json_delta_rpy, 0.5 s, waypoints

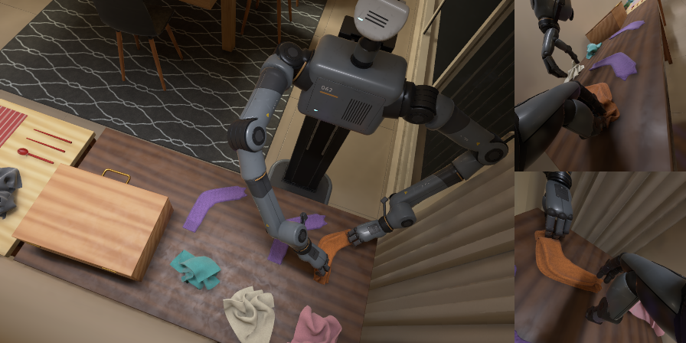R 534 96 897, 2 1 -100, 17 99 1, 60, tips 17 8 123, 27 85 125, 6 85 124, -16 85 121. L 361 247 817, 12 -13 -98, -64 75 -17, 0, tips 18 -45 120, 25 -60 125, 6 -57 124, -13 -53 121. Base. Camera 861 -95 2074, -45 -9 -89, -34 94 8

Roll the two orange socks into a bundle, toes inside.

{"right": {"position": {"x": 0.1, "y": 0.2, "z": -0.1}, "rotation": {"roll": -0.1, "pitch": 0.1, "yaw": 0.8}, "thumb": {"thumb_x": -0.1, "thumb_y": -0.1, "thumb_z": 0.0}, "index": {"index_x": -0.1, "index_y": 0.1, "index_z": -0.2}, "middle": {"middle_x": 0.0, "middle_y": -0.6, "middle_z": 0.1}, "ring": {"ring_x": -0.2, "ring_y": 0.2, "ring_z": 0.0}}, "left": {"position": {"x": 6.1, "y": -8.3, "z": 25.0}, "rotation": {"roll": 3.7, "pitch": 3.6, "yaw": 0.1}, "thumb": {"thumb_x": 3.0, "thumb_y": -22.0, "thumb_z": -10.7}, "index": {"index_x": -2.0, "index_y": 20.0, "index_z": -8.1}, "middle": {"middle_x": 0.0, "middle_y": 9.2, "middle_z": -4.0}, "ring": {"ring_x": 0.0, "ring_y": 1.0, "ring_z": 0.0}}, "base": {"forward": 0.2, "left": 0.0, "turn_left": 0.0}}
